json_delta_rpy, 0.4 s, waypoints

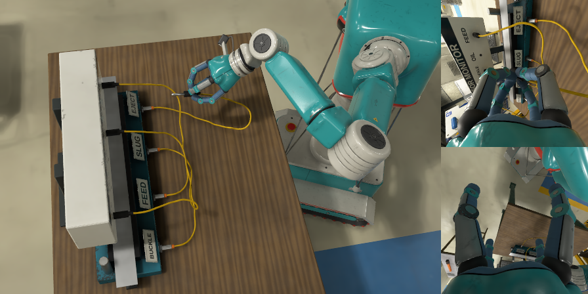R 290 12 337, 0 0 -100, 0 100 0, 126, tips 0 -73 123, 72 0 123, 0 72 123, -72 0 123. L 472 452 183, 72 28 -64, -16 -82 -55, 3, tips 0 12 119, 3 0 115, 0 -5 116, -16 0 121. Camera 293 1124 1131, 7 -50 -87, -97 -24 6

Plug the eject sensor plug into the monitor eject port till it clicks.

{"right": {"position": {"x": 0.1, "y": -0.2, "z": 0.0}, "rotation": {"roll": 0.0, "pitch": -0.1, "yaw": 0.0}}, "left": {"position": {"x": -4.7, "y": 124.9, "z": 1.3}, "rotation": {"roll": -0.1, "pitch": -0.1, "yaw": 1.0}, "grip": 0.00, "thumb": {"thumb_x": -1.0, "thumb_y": -28.0, "thumb_z": -23.0}, "index": {"index_x": -30.4, "index_y": 0.0, "index_z": -34.4}, "middle": {"middle_x": 0.0, "middle_y": 31.8, "middle_z": -34.4}, "ring": {"ring_x": 43.0, "ring_y": -1.0, "ring_z": -50.5}}}
